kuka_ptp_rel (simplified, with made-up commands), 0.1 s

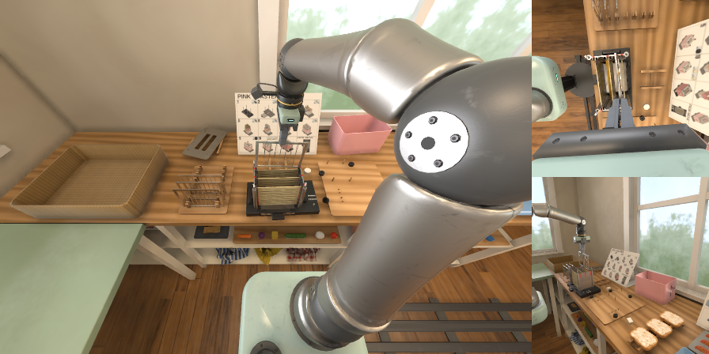R joints 23 7 37 99 0 75 -78, 462 95 1121, -1 6 -100, 100 4 -1, 2. Torso joints 473. Base. Camera 9 150 1480, 64 0 -77, 0 -100 0

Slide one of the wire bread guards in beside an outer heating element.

PTP_REL {A1 -0.08, A2 0.22, A3 -0.04, A4 0.54, A5 -0.14, A6 -0.70, A7 0.07}
GRIP(0.2)
